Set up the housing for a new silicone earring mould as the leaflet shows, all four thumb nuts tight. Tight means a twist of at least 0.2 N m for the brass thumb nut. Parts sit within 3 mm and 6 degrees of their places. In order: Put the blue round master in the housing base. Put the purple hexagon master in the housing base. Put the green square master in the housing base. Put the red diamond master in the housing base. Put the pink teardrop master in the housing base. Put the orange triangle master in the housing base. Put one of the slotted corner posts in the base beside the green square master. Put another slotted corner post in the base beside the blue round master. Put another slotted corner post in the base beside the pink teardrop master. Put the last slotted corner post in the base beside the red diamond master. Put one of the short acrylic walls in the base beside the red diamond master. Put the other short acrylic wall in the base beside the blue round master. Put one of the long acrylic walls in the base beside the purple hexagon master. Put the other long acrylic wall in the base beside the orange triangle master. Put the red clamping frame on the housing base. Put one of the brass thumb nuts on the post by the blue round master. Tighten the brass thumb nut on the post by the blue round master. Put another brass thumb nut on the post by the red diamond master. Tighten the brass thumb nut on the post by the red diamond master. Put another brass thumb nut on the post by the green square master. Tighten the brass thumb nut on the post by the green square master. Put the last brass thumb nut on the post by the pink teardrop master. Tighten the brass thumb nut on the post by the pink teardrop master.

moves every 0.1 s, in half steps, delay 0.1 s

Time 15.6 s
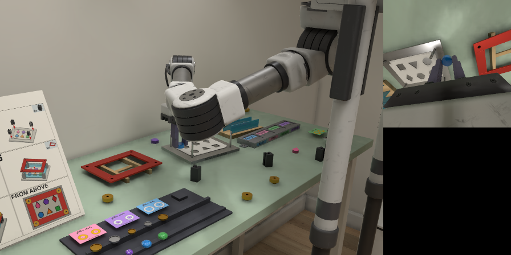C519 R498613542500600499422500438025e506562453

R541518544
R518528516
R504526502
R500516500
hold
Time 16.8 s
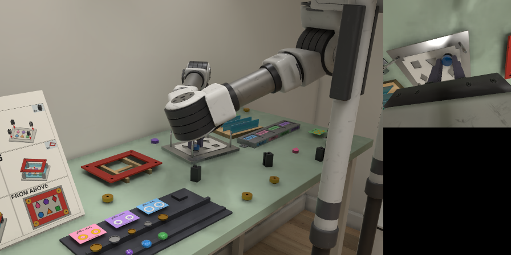C519 R507619552500600500422500438025e503566462

R498510498
R500508500
R500506500
R500506500
hold
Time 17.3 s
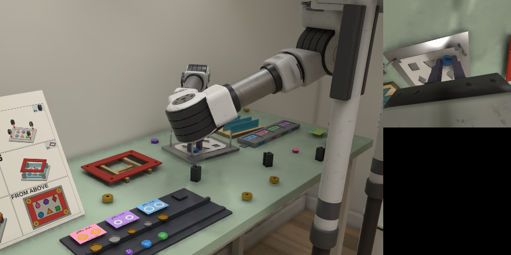C519 R507621551500600500422500438025e503566462

hold
R500500500
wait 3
R500500500500500500510
R500500500500500500507
hold
hold
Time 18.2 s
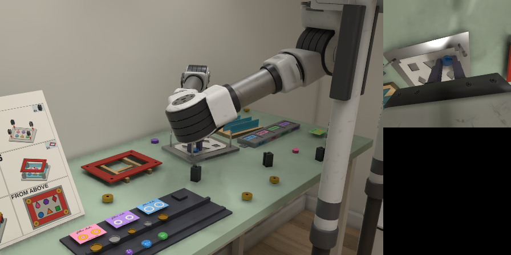C519 R507621551500600500422500438031e503566462

hold
R500492500
R500480498
R498468502500506500500
R497460510500516500512
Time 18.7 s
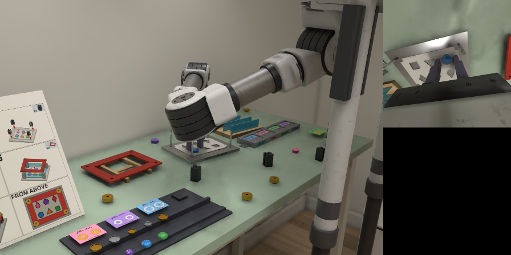C519 R507618551500600500422500438032e503565462

R494470521500530500500
R491486531500542500500
R488496540500554500500
R487498544500564500500e479480547
R485498546500568500500e481484546
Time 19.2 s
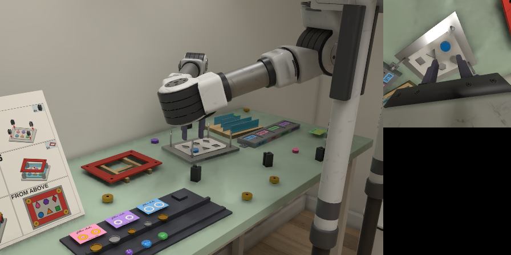C519 R505613559500600500405500470044e498559468

R485498546500568500500e483482546
R483498544500568500500e485480542
R482498540500568500500
R478498537500568502500
R473496531500568502500
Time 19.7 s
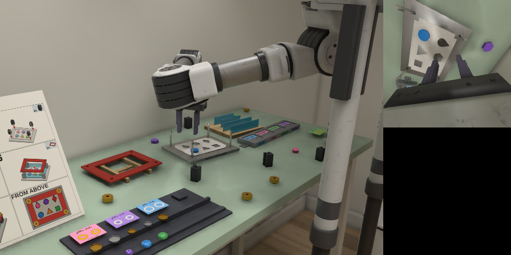C519 R500613570500600500405500532044e494554480

R469498528500570500500
R467498524500570500500
R464498518500568500500e496488515
R459498515500568500500e497492512
R457498509500568500500
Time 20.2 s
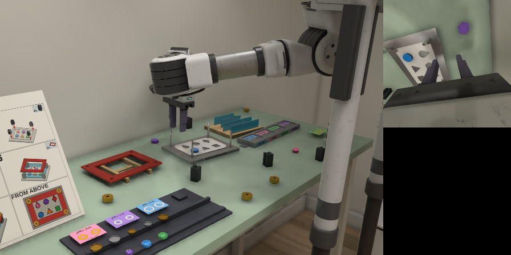C519 R492612576500600500442500582044e492549487

R454498505500570500500
R452498505500570500500
R450496506500568502500
R452498503500566502500
R456500503500562500500
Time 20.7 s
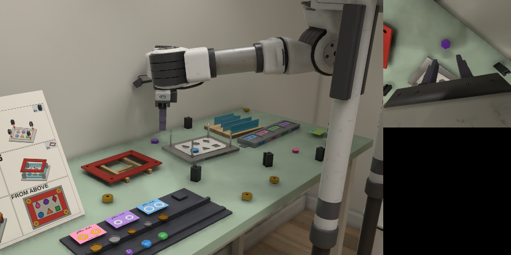C519 R478612578500600500507500600044e491544490

R470510501500544500500
R484522500500524500500
R494524501500510500500
R498516500
hold
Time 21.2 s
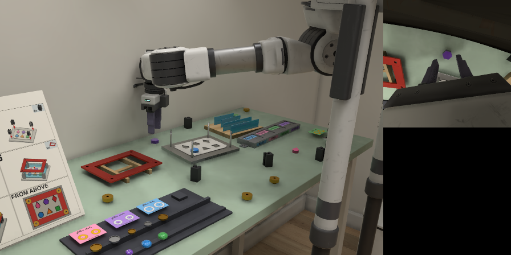C519 R473615578500600500529500596044e491545491

hold
hold
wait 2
R500512500
R502524500e502520502
R502532500500498500500
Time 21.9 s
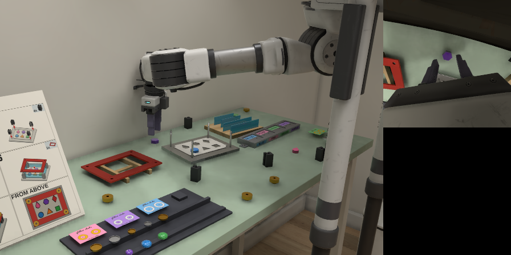C519 R473617578500600500529500596044e491546491

R502532500
R500526500
R502520500
R500510500
hold
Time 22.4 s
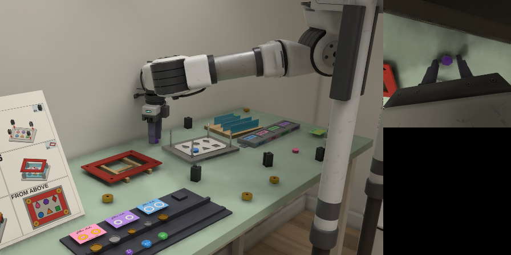C519 R474624578500600500528500596044e492550491

hold
R500500500500500500472
hold
hold
hold
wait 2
